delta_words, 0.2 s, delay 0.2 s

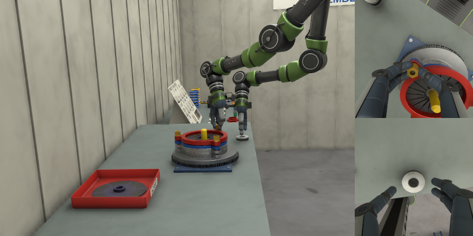R 280 466 1888, 0 100 0, 21 0 98, 72, tips 0 -45 145, 12 44 146, -12 44 146. L 151 395 1695, -2 100 8, 28 8 -96, 10, tips 0 14 144, 12 -12 146, -12 -13 145. Base. Camera 519, -1 20 98, 100 6 0

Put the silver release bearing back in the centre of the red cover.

R right 0 tipaway 0 open 1t500500500i500501500m500500500 L left 4 up 1 away 1 tipnear 1 cw 65 tipleft 1 close 10t500468480i500525488m500524488 B500500500
